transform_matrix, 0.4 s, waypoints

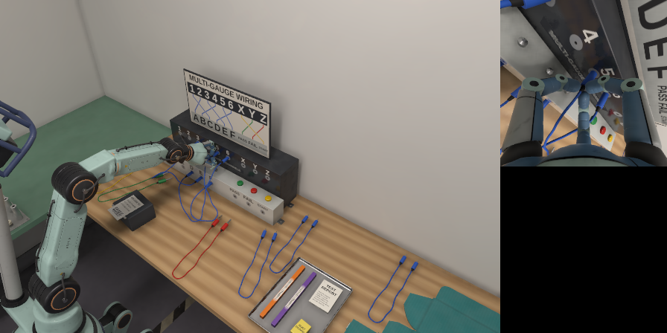R 707 -23 155, 79 0 -61, 30 -87 39, 10, tips 0 -14 132, 10 6 131, -11 7 132. Base. Camera -168 -976 1186, 58 50 -65, 64 -77 -3
matrix: 0.530 0.302 0.792 0.707 0.496 -0.868 -0.001 -0.023 0.687 0.394 -0.610 0.155; gripper: 0.010; thumb: 0.000 -0.014 0.132; index: 0.010 0.006 0.131; middle: -0.011 0.007 0.132
base: 0.000 0.000 0.000

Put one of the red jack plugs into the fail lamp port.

matrix: 0.528 0.301 0.794 0.704 0.497 -0.868 -0.002 -0.023 0.689 0.396 -0.607 0.157; gripper: 0.024; thumb: 0.000 -0.021 0.133; index: 0.017 0.010 0.133; middle: -0.017 0.010 0.133
